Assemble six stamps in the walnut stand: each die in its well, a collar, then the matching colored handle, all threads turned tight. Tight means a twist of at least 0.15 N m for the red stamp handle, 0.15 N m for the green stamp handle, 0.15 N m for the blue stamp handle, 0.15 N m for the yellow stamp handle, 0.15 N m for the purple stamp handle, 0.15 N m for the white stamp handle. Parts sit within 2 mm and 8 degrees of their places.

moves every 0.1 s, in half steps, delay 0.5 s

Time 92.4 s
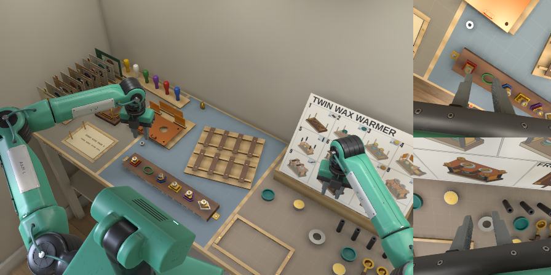C546 R595754434500600500593500463032e617718345 L437754496499600501597501477032e357692449

B502507496
B505516491
L496502501 B507525486
B509533482
B512540478
B514547474
B516553470
B518558468
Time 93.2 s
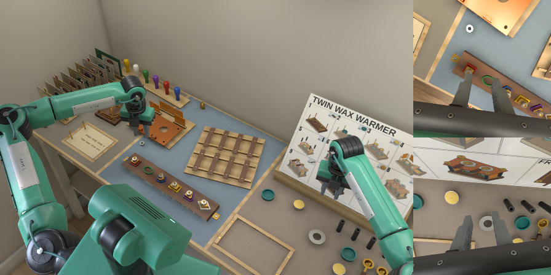C546 R593754434500600500592500461032e612718345 L437754501499600501597501474032e354692456

B519561466
B519564464
B520565464
B520565464
R498498499 B520564464
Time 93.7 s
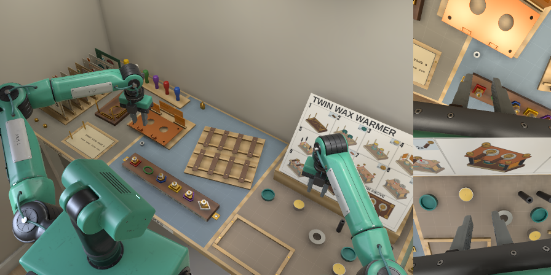C546 R581754438500600500588500452032e592718346 L433754520499600501593501464032e347692484

B519561465
B517558467
B516554469
B514548473
B512542477
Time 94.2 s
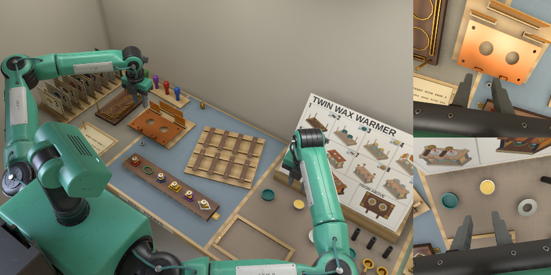C546 R566754445500600500579500439032e565718352 L432754549500600501587501451032e341692522

B510534481
B508526485
B506518490
B503510495
hold
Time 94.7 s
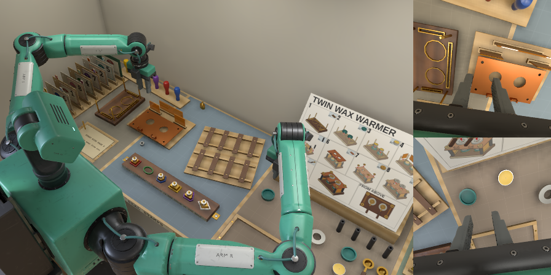C546 R556754450500600500573500431032e544718358 L433754567500600501582501442032e341692552

hold
L499496497
hold
hold
hold
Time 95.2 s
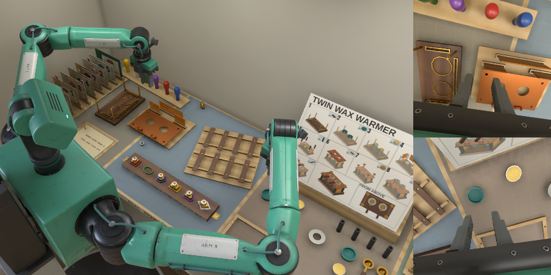C546 R553754452500600500570500429032e538718361 L434754573500600501580501439032e342692562

hold
hold
L523504499503500499500
L552510500505500496500
L577516500507498495500
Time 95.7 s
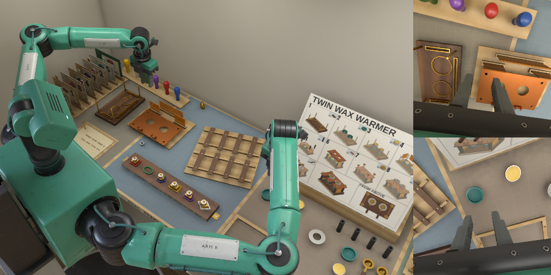C546 R553754452500600500570500429032e538718361 L434754573500600501580501440032e342692562

L589518502508498493500
L597518501512498490500
L598520502512498490500e590502493
L594520502512498490500e587504489
L592520501510498489500e583510487
L583522501509498491500
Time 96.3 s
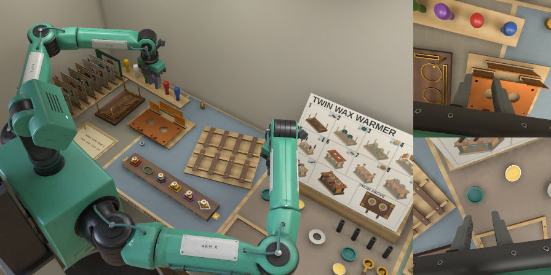C546 R553754452500600500570500429032e538718361 L447757573502600505580501440032e355693562

L572524501507498495500
L558528501
L549530501
L537532499
L525530500
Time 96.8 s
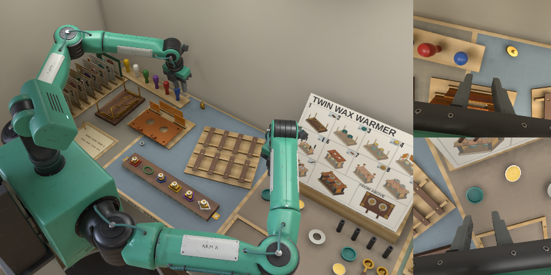C546 R554754452500600500570500429032e538717361 L474763573510598514581500442032e378694559

L513528500501500498500
L504524500
L500514500
hold
hold
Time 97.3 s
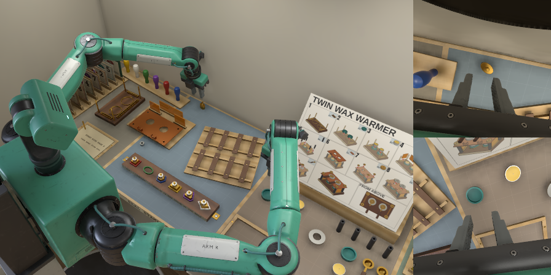C546 R554754452500600500570500429032e538717361 L489772573511598517582500442032e391700556

hold
hold
L499514502
L503530504
L502532501
L498522499
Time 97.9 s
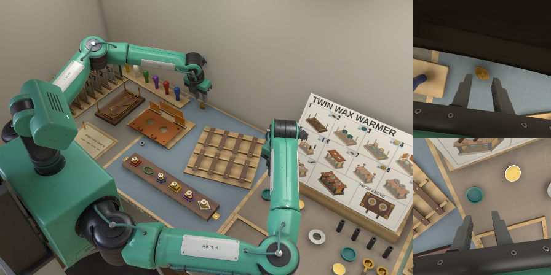C546 R554754452500600500570500429032e538717361 L490776573512598517582500442032e392702556

L496510500
hold
hold
L498498499500500500468
hold
